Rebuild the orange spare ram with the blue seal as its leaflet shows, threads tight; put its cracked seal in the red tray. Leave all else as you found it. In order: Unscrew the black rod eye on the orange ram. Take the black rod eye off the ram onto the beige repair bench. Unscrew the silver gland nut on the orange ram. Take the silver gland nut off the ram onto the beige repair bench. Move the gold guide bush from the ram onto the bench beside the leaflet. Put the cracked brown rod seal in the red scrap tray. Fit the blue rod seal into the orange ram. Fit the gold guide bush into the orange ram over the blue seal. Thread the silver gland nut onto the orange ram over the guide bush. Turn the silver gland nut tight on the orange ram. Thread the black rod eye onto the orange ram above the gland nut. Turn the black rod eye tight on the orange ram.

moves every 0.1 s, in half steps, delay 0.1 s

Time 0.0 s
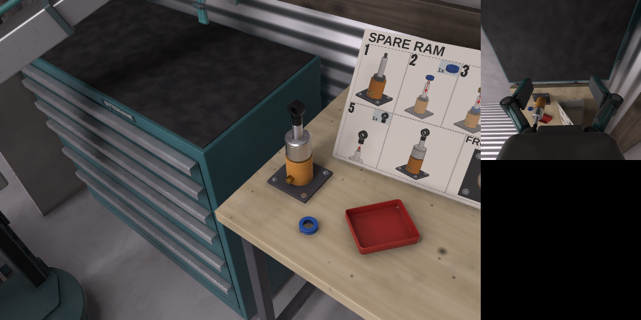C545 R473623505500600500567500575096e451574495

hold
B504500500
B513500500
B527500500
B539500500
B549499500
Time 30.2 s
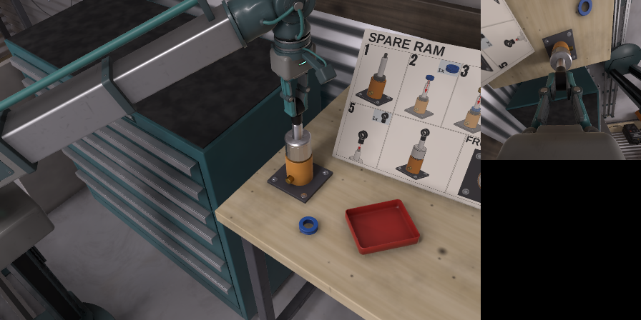C545 R511636422500600500423500436016e488586417

R501500499500354500500
R501500499500384500500
R501500499500418500533
R501500499500454500500
hold
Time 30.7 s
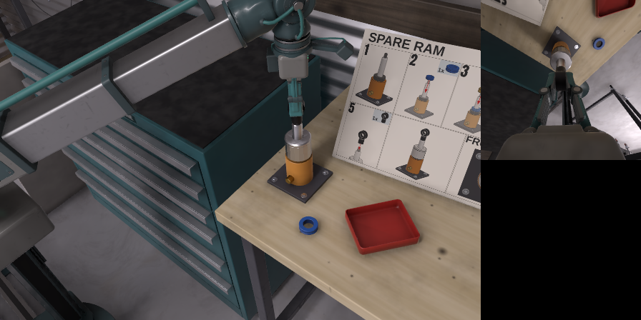C545 R511636422500600500495500400016e488586417

hold
hold
hold
hold
hold
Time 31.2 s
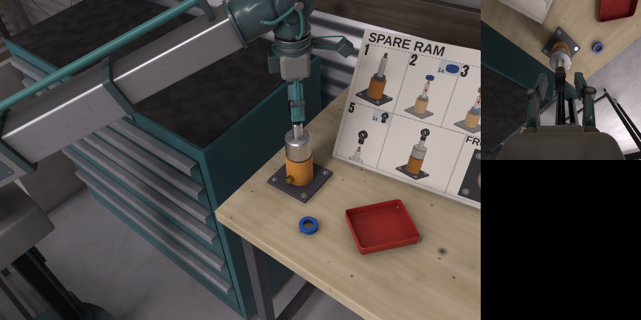C545 R511636422500600500501500400049e488586416

R500500500500508500500
R500500500500546500500
R500500500500590500500
R500500500500626500500
R500500500500642500500
R500500500500648500500
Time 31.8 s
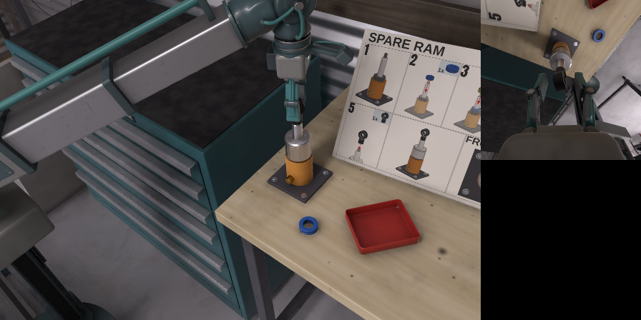C545 R511636422500600500464500407049e488586416

R500500500500650500500
R500500500500650500500
R500500500500652500500
R500500500500652500500
R500500500500652500500
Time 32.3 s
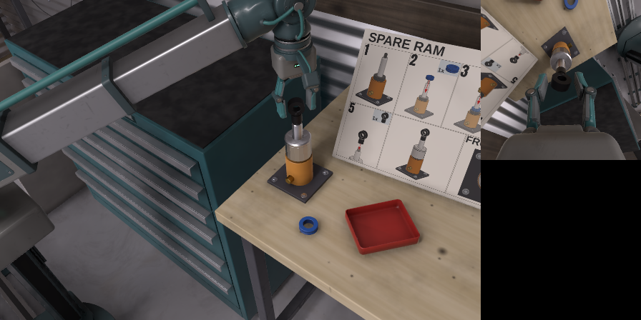C545 R511636422500600500401500484049e488586416

R500500500500650500500
R500500500500650500500
R500500500500650500500
R500500500500648500500
R500500500500628500500
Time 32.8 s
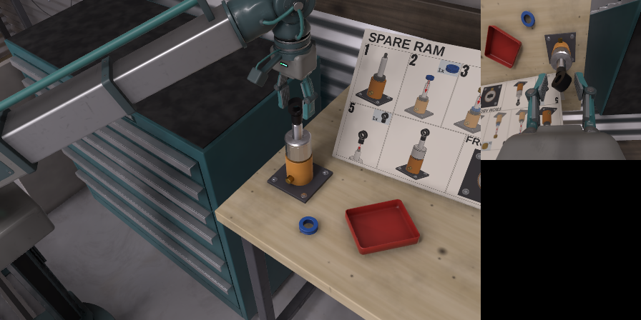C545 R511636422500600500436500577049e488586416

R500500500500602500500
R500500500500566500500
hold
hold
R500500500500504500460
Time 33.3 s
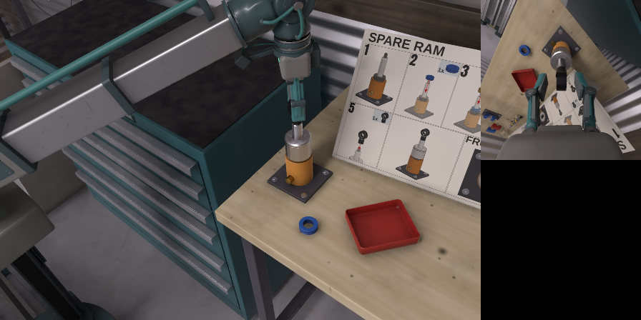C545 R511636422500600500497500600049e488586417

R500500500500500500460
R500500500500500500460
R500500500500500500460
R500500500500500500463
hold
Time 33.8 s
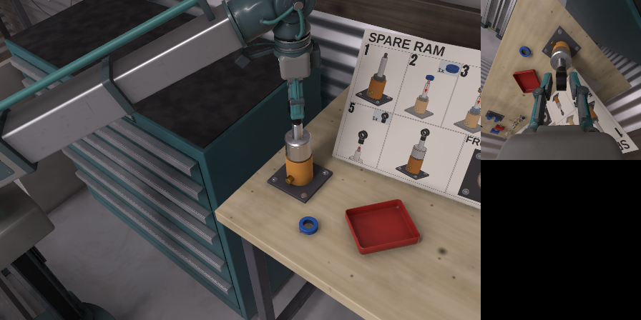C545 R511636422500600500499500600024e488586417

R500500500
hold
hold
hold
R500500500500456500500
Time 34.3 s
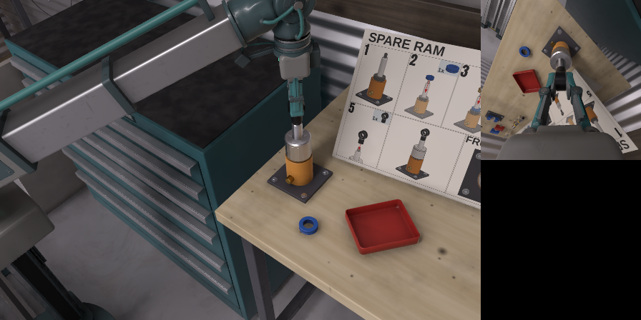C545 R511636422500600500499500600016e488586417

R500500500500414500500
R500500500500380500500
R500500500500368500500
R500498500500364500500
R500498500500362500500
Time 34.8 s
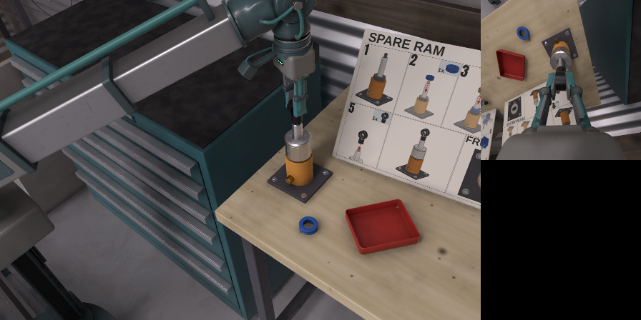C545 R511636422500600500447500585016e488586417

R500496500500362500500
R500496500500360500500
R500494500500360500500
R500494500500360500500
R500492500500360500500
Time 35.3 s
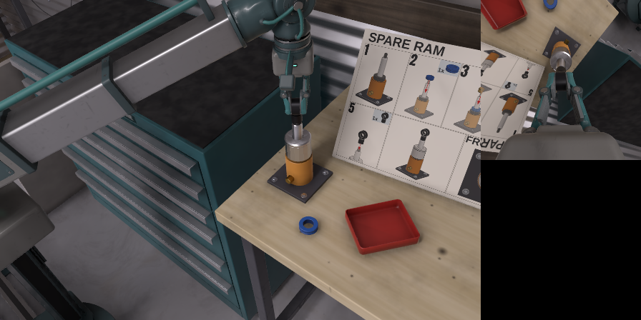C545 R511636422500600500400500505016e488586417

R500492500500362500500
R500490500500362500500
R500490500500368500500
R500490500500402500500
hold
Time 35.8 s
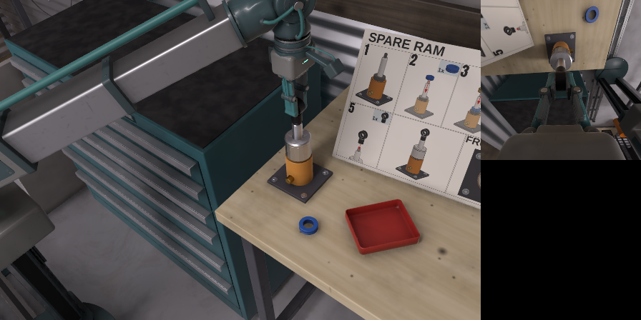C545 R511636422500600500438500422016e488586416

hold
hold
hold
hold
R500488500
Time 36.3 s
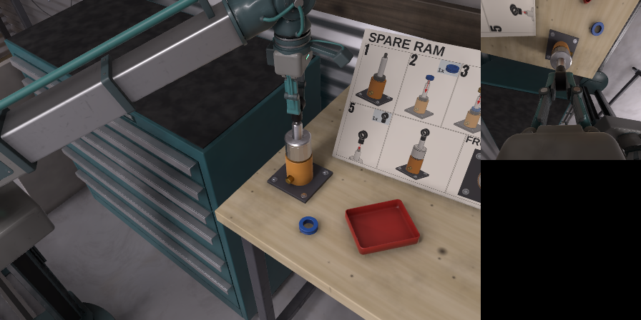C545 R511635422500600500458500409016e488585416

R500478500
R500470500
R500470500
R500478500
hold
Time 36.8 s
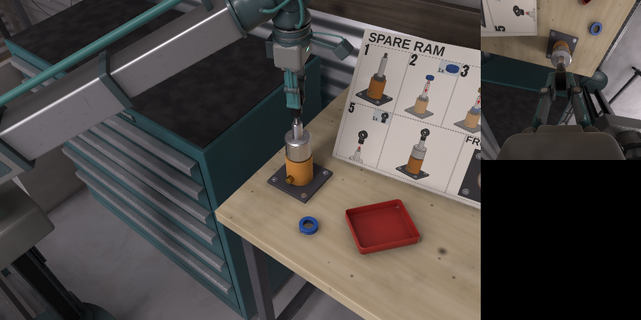C545 R511630422500600500458500409016e488582417

hold
hold
hold
R516498491500506500500
R537500482500516500500
R566502471500528500500
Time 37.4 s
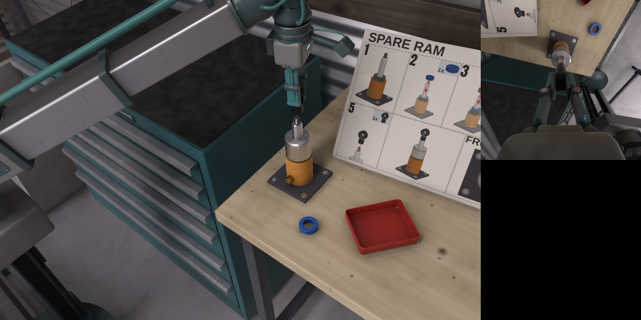C545 R512629421500600500457500410016e489580416

R587504462500538500500
R595514459500544500500
R594526458500548500500
R580544464499550499500
R568562469499552499500
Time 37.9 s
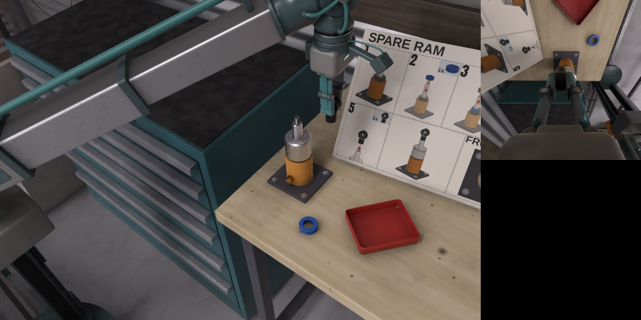C545 R529632414500600500434500425016e504582410

R550582477499552499500
R535596485500552500500
R518612492500552500500
R508622497500550500500
R501630499500550500500
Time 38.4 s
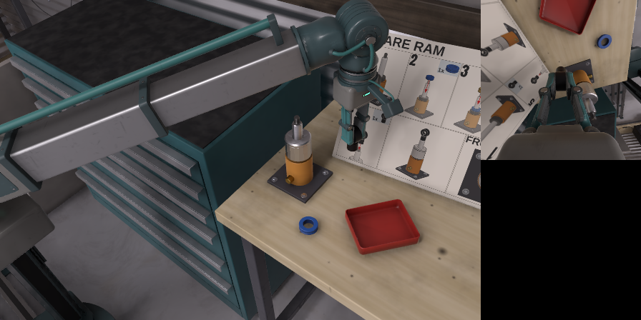C545 R538650410500600500411500454016e514596407

R500630500500548500500
R500618500500540500500
R500602500500528500500
R500580500
R500558500500508500526
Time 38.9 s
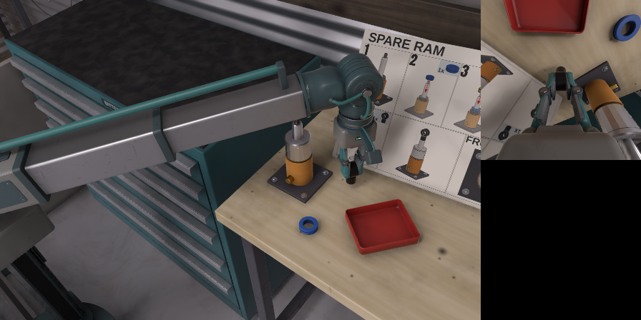C545 R538675410500600500402500480016e514618406

R499536499
hold
hold
R500502500
hold
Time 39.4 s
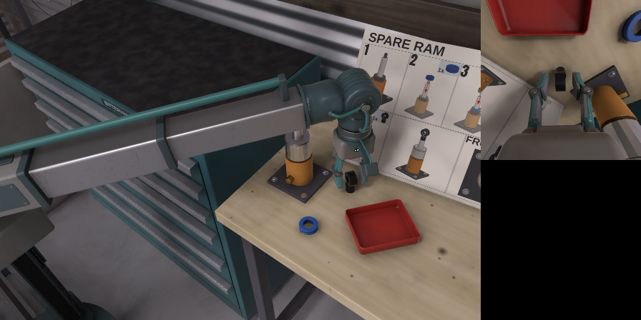C545 R538680410500600500402500482042e514625406

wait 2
R500480500
R500456500
R500422500
R500394500500502500500
R500374500500512500500
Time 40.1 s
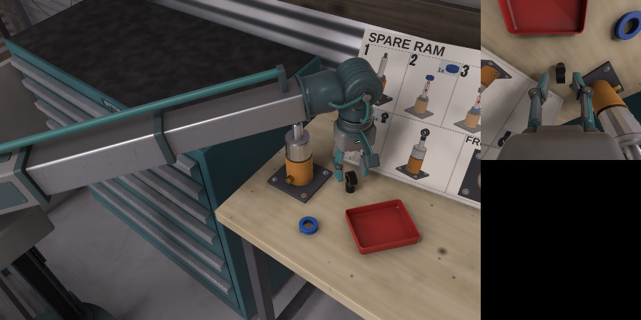C545 R538673410500600500402500482042e514620406

R500364500500526500532
R496364502500538500500
R492366503500546500500
R479380508500548500500
R464396516500550500500
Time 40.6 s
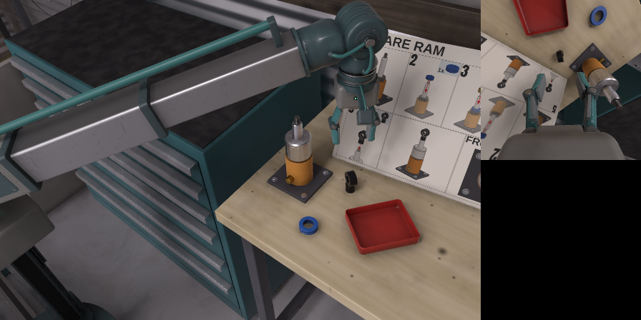C545 R537646410500600500400500503061e514597406

R442420526500550500500
R420442536500550500500
R402470544500550500500
R391492548500550500500
R403526543500550500500
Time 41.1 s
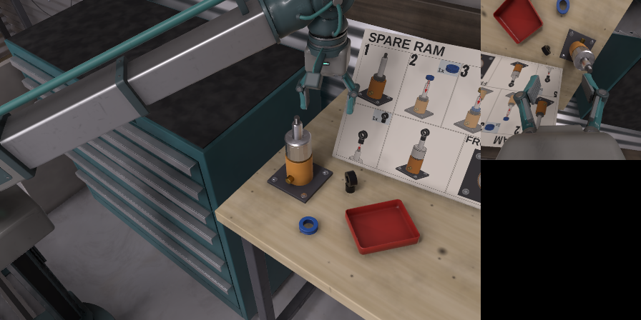C545 R524633416500600500407500538074e502583411

R424558534500550500500
R454592518500550500500
R478616510501548501500
R492616503501544501500
R499606501501536501500
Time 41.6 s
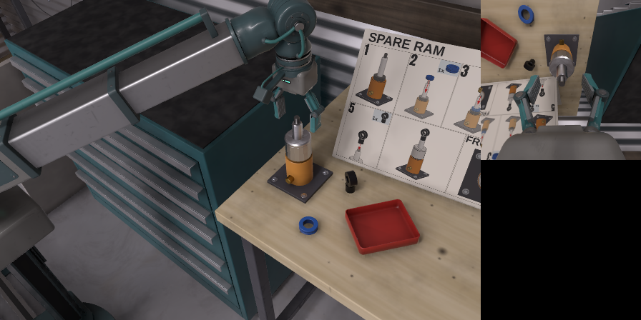C545 R511647422500600500426500567074e488594416

R500580500500524500500
R500558500500518500500
R500534500500544500500
R500518500500580500500
R500506500500610500500
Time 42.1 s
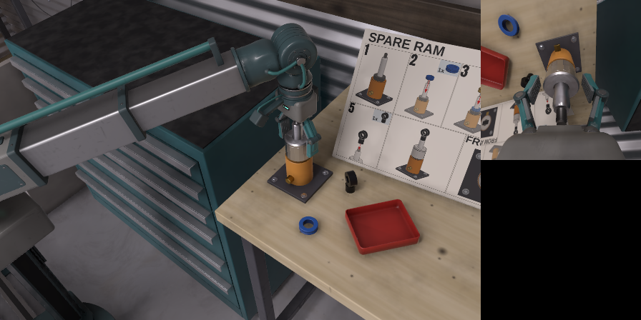C545 R511661422500600500444500583074e487608416

R500502500500626500500
R500500500500630500500
R500500500500632500500
R500500500500632500500
R500500500500632500500
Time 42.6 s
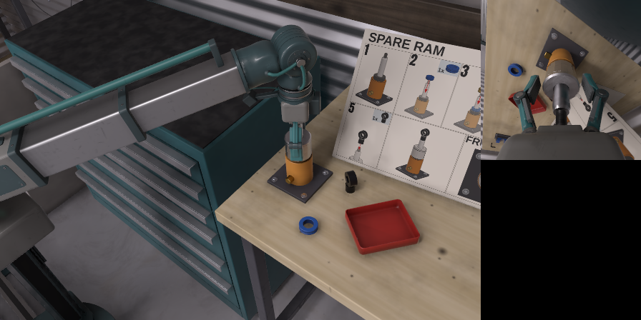C545 R511662422500600500526500596074e487609416

R500500500500632500500
R500500500500632500500
R500500500500634500500
R500500500500634500500
R500500500500634500500
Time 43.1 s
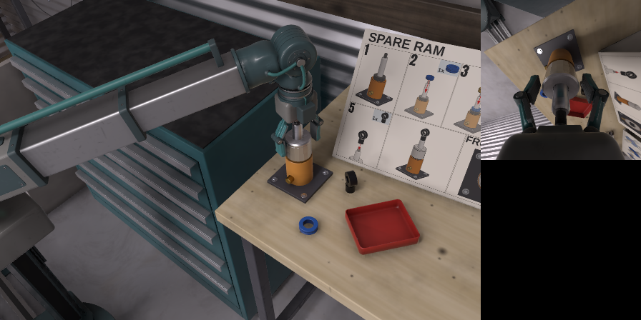C545 R511662422500600500593500537074e487609416

R500500500500626500500
R500500500500592500500
hold
hold
R500500500500506500460
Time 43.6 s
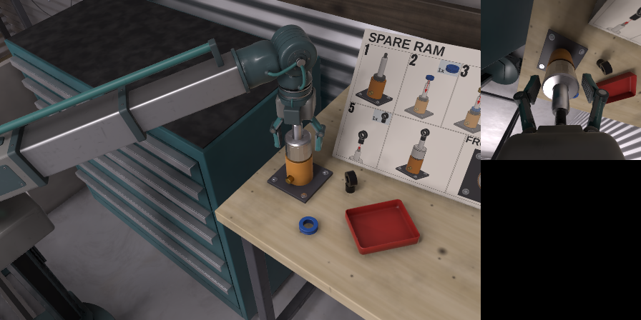C545 R511662422500600500596500472074e487609416

R500500500500502500460
R500500500500500500460
hold
R500500500500500500460
R500500500500500500490
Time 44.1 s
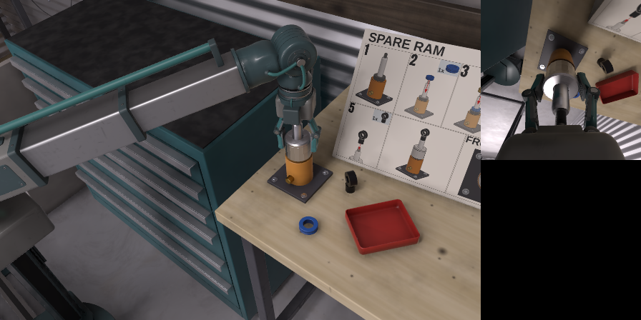C545 R511662422500600500596500470056e487609416

R500500500500500500490
R500500500500500500490
hold
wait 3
R500500500500454500500
R500500500500408500500
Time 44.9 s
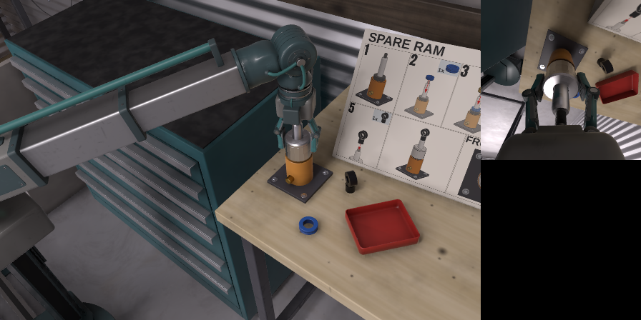C545 R511662422500600500596500471056e487609416

R500500500500372500500
R500500500500358500500
R500500500500354500500
R500500500500352500500
R500500500500350500500
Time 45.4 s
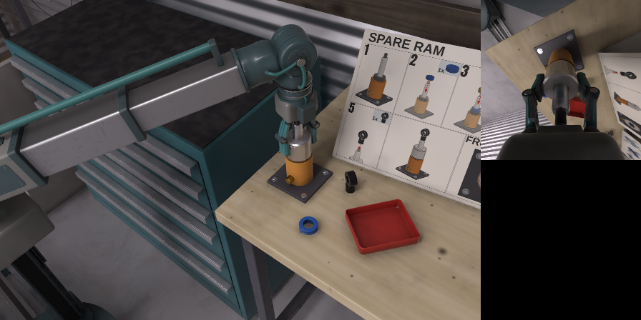C545 R511662422500600500583500555056e487609416

R500500500500350500500
R500500500500350500500
R500500500500350500500
R500500500500350500500
R500500500500350500500
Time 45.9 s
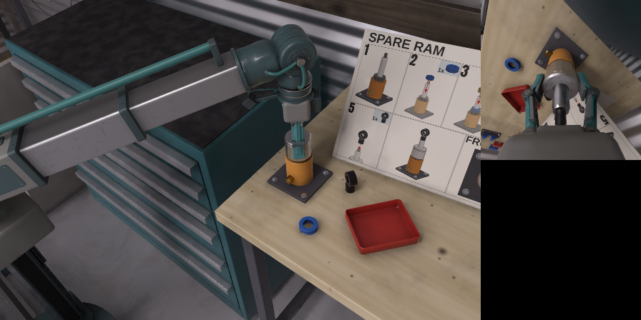C545 R511661422500600500495500600056e487609417

R499500499500350500500
R499500499500350500500
R499500499500350500500
R499500499500350500500
R500500500500350500500
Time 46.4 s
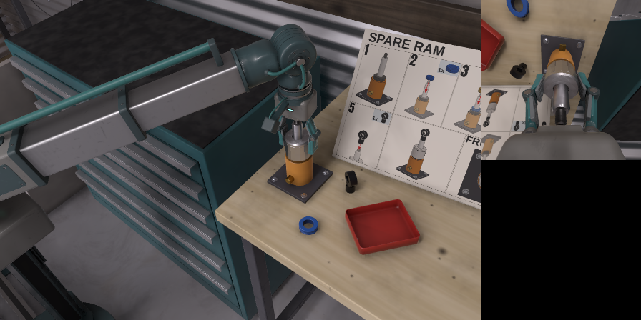C545 R511661422500600500411500546056e487609416

R500500500500350500500
R500500500500350500500
R501500499500350500500
R501500499500350500500
R501500499500352500500
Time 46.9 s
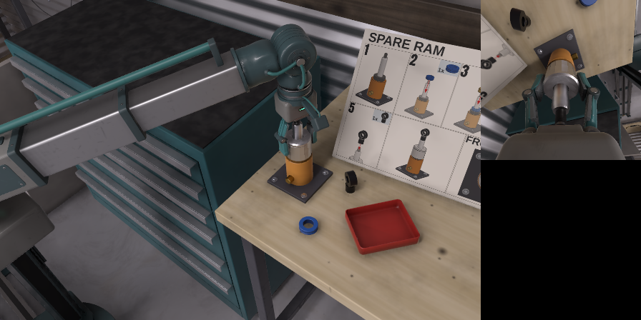C545 R511661422500600500415500447056e487609416

R501500499500352500500
R501500499500358500500
R500500500500390500500
R500500500500430500510
R500500500500464500500
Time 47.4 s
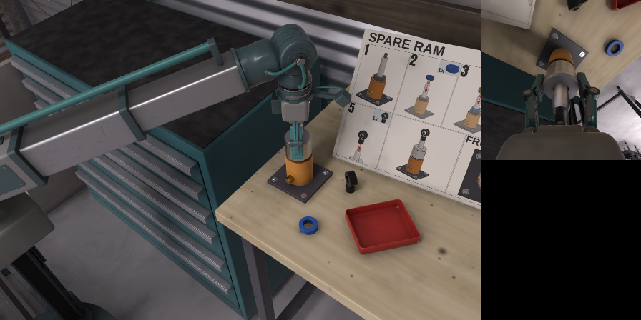C545 R511661422500600500491500400056e487609416

hold
hold
R500500500500506500500
R500500500500546500500
R500500500500592500500
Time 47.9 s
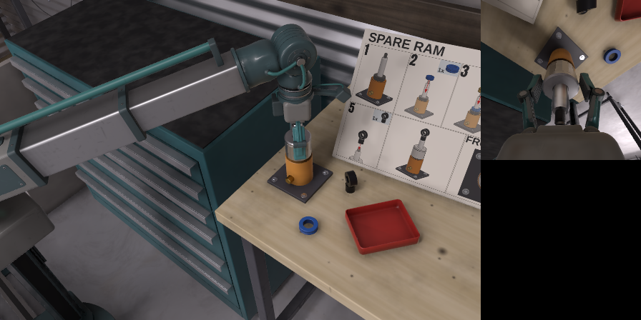C545 R511661422500600500499500400066e487609416

R500500500500626500500
R500500500500642500500
R500500500500648500500
R500500500500650500500
R500500500500650500500
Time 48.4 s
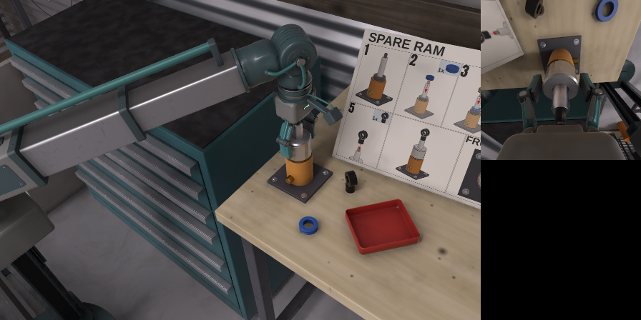C545 R511661422500600500423500437066e487609416

R500500500500650500500
R500500500500652500500
R500500500500652500500
R500500500500652500500
R500500500500650500500
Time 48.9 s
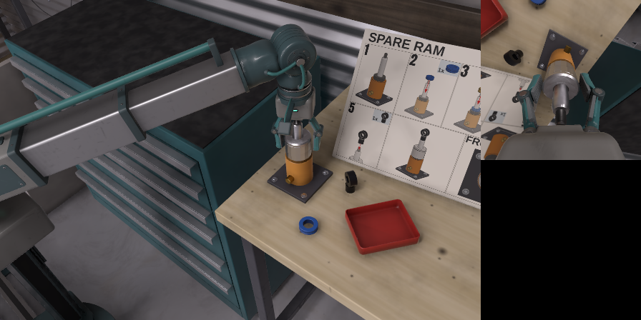C545 R511661422500600500406500535066e487609416

R500500500500650500500
R500500500500650500500
R500500500500652500500
R500500500500652500500
R500500500500652500500
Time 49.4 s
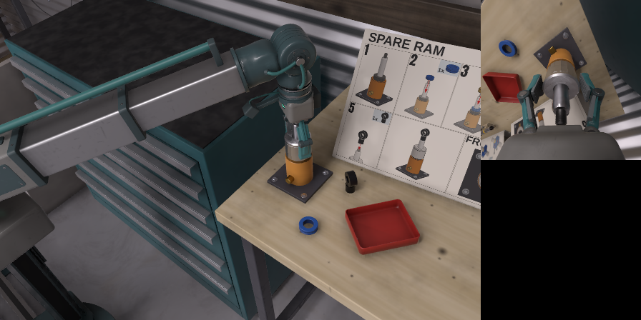C545 R511661422500600500484500599066e487609416

R500500500500650500500
R500500500500650500500
R500500500500650500500
R500500500500652500500
R500500500500652500500
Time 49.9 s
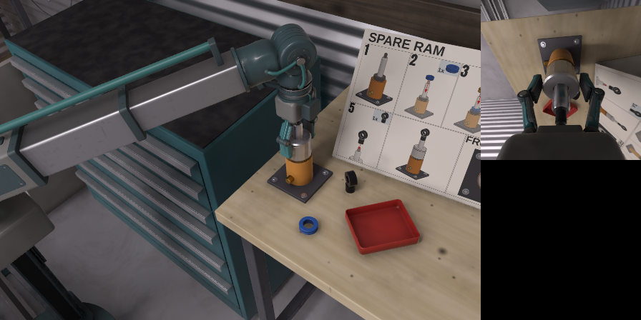C545 R511661422500600500577500564066e487609417

R500500500501652499500
R500500500501650499500
R500500500500650500500
R500500500500650500500
R500500500500652500500
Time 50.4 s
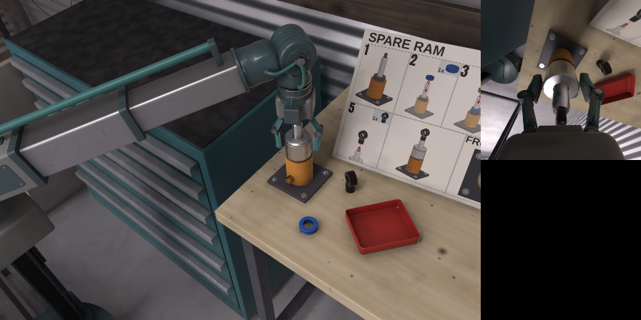C545 R511661422500600500594500465066e487609416

R500500500500644500500
R500500500500606500500
R500500500500562500500
R500500500500528500500
hold
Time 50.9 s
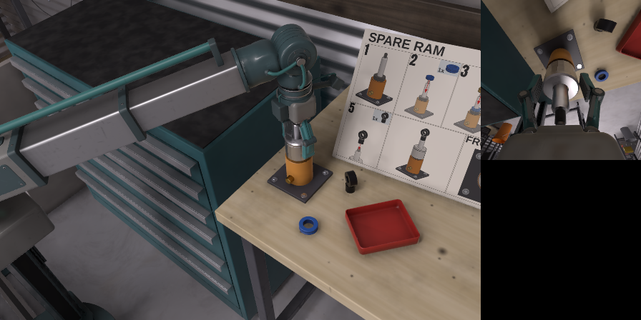C545 R511661422500600500543500410066e487609416

hold
R500500500500500500460
R500500500500500500460
R500500500500500500460
hold
R500500500500500500460
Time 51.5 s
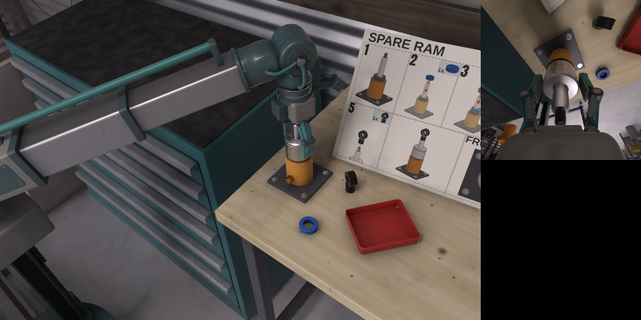C545 R511661422500600500541500409059e487609416

R500500500500500500490
R500500500500500500490
R500500500500500500490
hold
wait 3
R500500500500454500500
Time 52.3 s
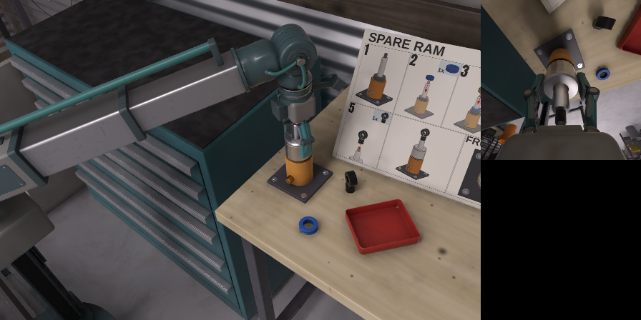C545 R511661422500600500541500409056e487609416

R500500500500408500500
R500500500500370500500
R500500500500358500500
R500500500500352500500
R500500500500350500500
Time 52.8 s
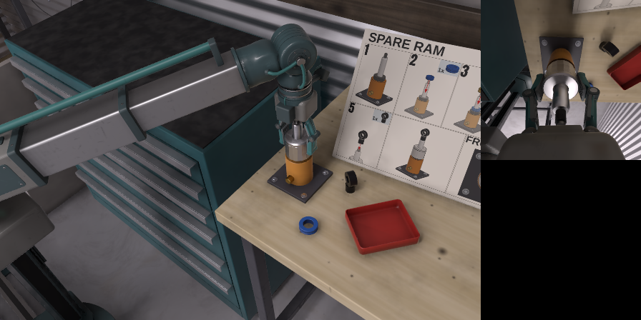C545 R511661422500600500584500446056e487609416

R500500500500350500500
R500500500500350500500
R500500500500350500500
R500500500500350500500
R500500500500350500500
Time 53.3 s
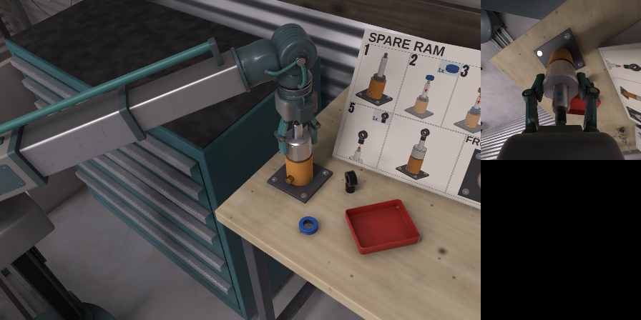C545 R511661422500600500589500545056e487608417

R500500500500350500500
R500500500500350500500
R500502500500350500500
R500502500500350500500
R500502500500350500500
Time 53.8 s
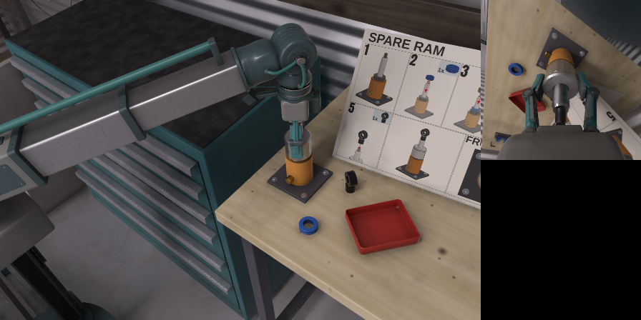C545 R511661422500600500506500600056e487608417

R499502499500350500500
R499502499500350500500
R499502499500350500500
R499502499500348500500
R500502500500348500500
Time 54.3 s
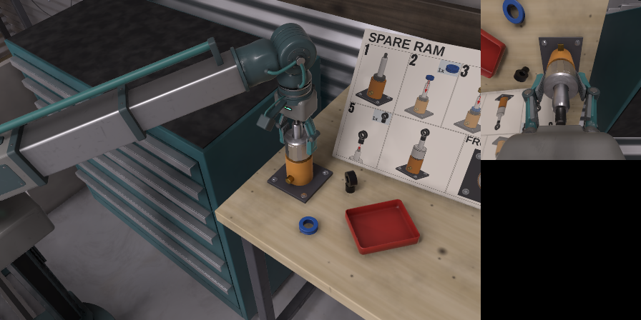C545 R511661422500600500417500556056e487608416

R500502500500350500500
R500502500500350500500
R501502499500350500500
R501502499500350500500
R501502499500350500500
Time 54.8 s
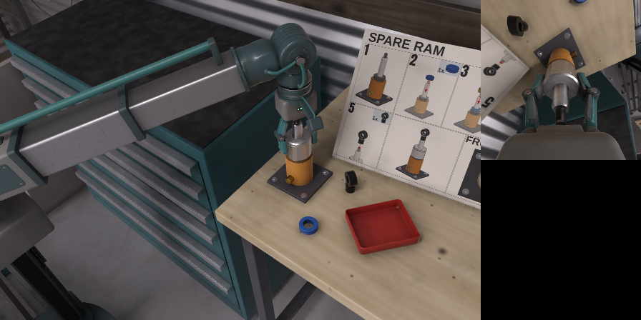C545 R511661422500600500410500457056e487608416

R501502499500350500500
R501502499500356500500
R501502499500390500500
R500502500500430500510
R500502500500464500500
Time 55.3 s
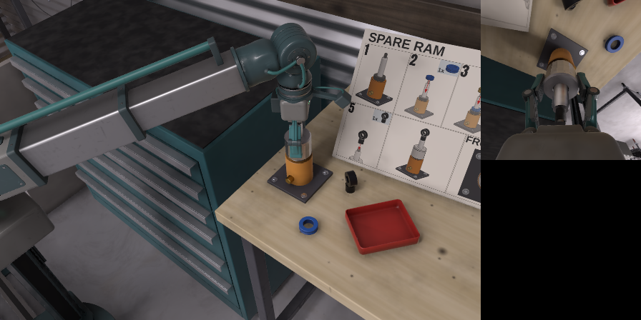C545 R511661422500600500486500401056e487608416

hold
R500500500
R500500500500506500500
R500500500500546500500
R500500500500592500500
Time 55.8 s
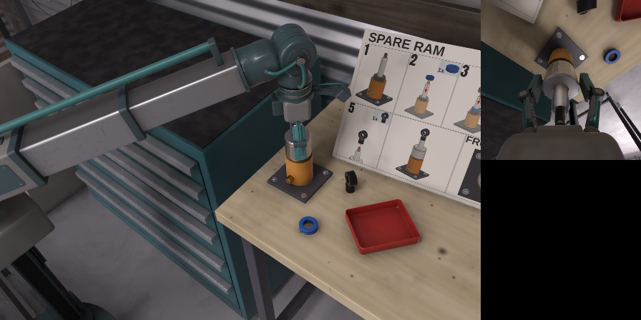C545 R511661422500600500501500400066e487608416

R500500500500626500500
R500500500500642500500
R500500500500648500500
R500500500500650500500
R500500500500652500500
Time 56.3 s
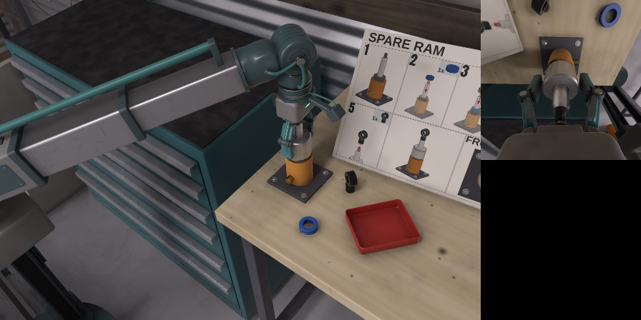C545 R511661422500600500430500429066e487608416

R500500500500652500500
R500500500500652500500
R500500500500650500500
R500500500500650500500
R500500500500650500500
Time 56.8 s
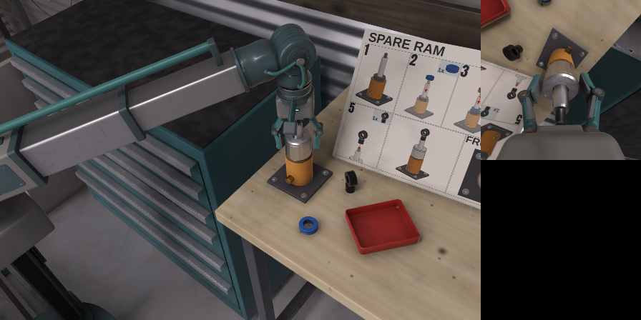C545 R511661422500600500403500525066e487608416

R500500500500652500500
R500500500500652500500
R500500500500652500500
R500500500500650500500
R500500500500650500500
